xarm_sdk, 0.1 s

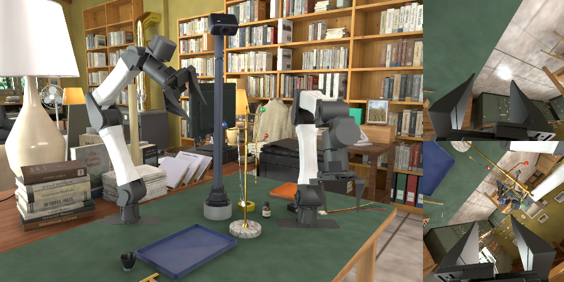R 151 -58 385, 39 74 -55, -51 67 54, 67. L 291 329 146, 35 3 -94, 35 92 16, 73. Camera 1109 42 466, -98 -6 -18, -6 100 -1
right.set_servo_cartesian([150.5, -58.3, 385.0, 135.4, 39.4, -174.8])
right.set_gripper_position(762)
left.set_servo_cartesian([291.1, 329.4, 145.9, 170.3, 18.2, 156.3])
left.set_gripper_position(826)

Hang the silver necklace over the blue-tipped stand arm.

right.set_servo_cartesian([165.4, -85.9, 382.4, 136.8, 38.9, -179.3])
right.set_gripper_position(850)
left.set_servo_cartesian([291.2, 329.3, 145.9, 170.3, 18.3, 156.2])
